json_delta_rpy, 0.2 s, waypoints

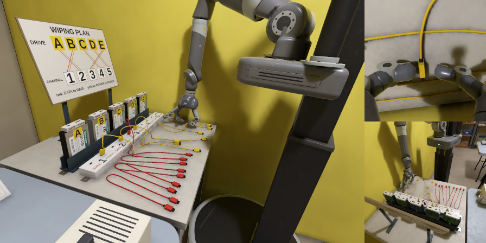R 487 -70 30, 6 1 -100, 98 18 6, 25, tips 0 -25 158, 30 125 157, 0 23 160, -30 124 157. Base. Camera -54 755 454, 52 -76 -39, -80 -59 8

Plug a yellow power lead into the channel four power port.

{"arm": {"position": {"x": -2.8, "y": -0.8, "z": 10.9}, "rotation": {"roll": 0.0, "pitch": 0.0, "yaw": -0.5}, "grip": 0.16, "thumb": {"thumb_x": 0.0, "thumb_y": 0.1, "thumb_z": 0.1}, "index": {"index_x": 0.0, "index_y": -0.1, "index_z": 0.1}, "middle": {"middle_x": 0.0, "middle_y": -0.1, "middle_z": 0.2}, "ring": {"ring_x": 0.0, "ring_y": 0.3, "ring_z": -0.3}}}
